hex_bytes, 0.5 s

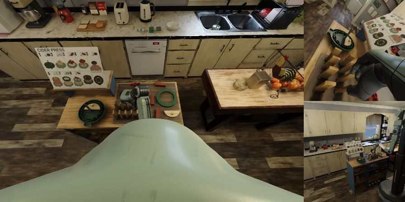R -171 754 417, 3 99 11, -93 -1 36, 33, tips 19 30 149, 31 82 150, 8 82 150, -13 48 79. Base. Camera 1743, 0 87 50, 100 0 0

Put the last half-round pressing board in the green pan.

68425D8297F17537BEB6C800800800800800800800800800800800800800800800
